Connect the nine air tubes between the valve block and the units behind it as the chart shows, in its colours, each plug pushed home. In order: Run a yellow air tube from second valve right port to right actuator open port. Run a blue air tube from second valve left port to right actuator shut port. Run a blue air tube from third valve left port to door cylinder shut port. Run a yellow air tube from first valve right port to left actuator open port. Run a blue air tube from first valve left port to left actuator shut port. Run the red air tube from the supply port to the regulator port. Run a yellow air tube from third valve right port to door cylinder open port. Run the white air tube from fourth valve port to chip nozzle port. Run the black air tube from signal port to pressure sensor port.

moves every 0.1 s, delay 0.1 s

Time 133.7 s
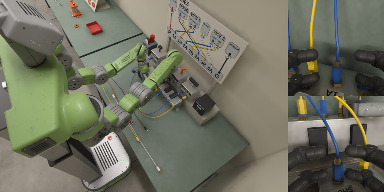C557 R532732443485595527449469580022t518481630i518519631m482519631r482481631e492676366 L503754449518595474450531581044t518530631i518470631m482470631r482540630e430703419

R498477488 L492477503500500500500r500503500
R490473479498502500500 L485470500501498501500r500498500
R481476471497504499500 L479466496503497503500r500492501
R472486466495506498500 L471467490504494505500r500490500
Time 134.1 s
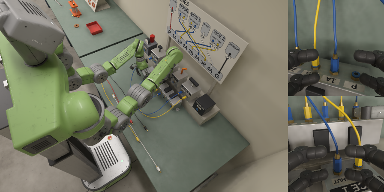C557 R528723436486596526452471582021t518481630i518519631m482519631r482481631e489678361 L498744450518596477447529580044t518530631i518470631m482470631r482539631e427701418

R467495463492508498500 L466471486505491507500r500491500
R468499462490511498500e473508478 L464475487506488508500e490496490
R472499461489514497500 L464477490507487509500r500497500
R477498462488514497500 L466480495508487509500
